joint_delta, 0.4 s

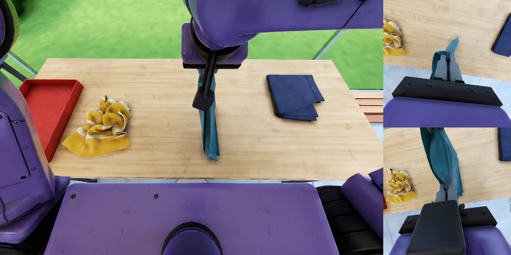R joints 155 28 76 119 -32 -95 113, 370 -34 425, 49 -1 -87, -1 -100 0, 9. L joints 148 -6 48 61 9 -106 -102, 506 -36 442, 12 0 -99, -1 -100 -1, 9. Torso joints 763. Base. Head 0 64. Camera 112 0 657, 44 0 -90, 0 -100 0

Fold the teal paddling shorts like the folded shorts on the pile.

R502499502496506495500496 L499500504495500492505496 T544 B500500500 E500500
